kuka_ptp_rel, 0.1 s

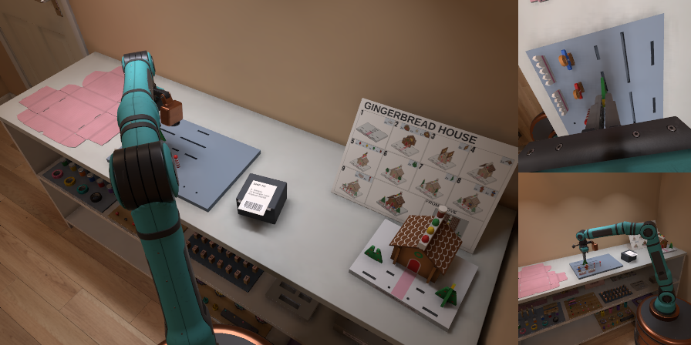R joints -30 15 87 0 78 138, 708 369 103, 0 0 -100, 95 -31 0, 5. Camera -227 -277 959, 66 21 -72, 25 -97 -5

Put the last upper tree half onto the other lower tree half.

PTP_REL {A1 1.12, A2 -1.63, A3 1.11, A4 -0.08, A5 0.72, A6 -3.24}
GRIP(0.0)
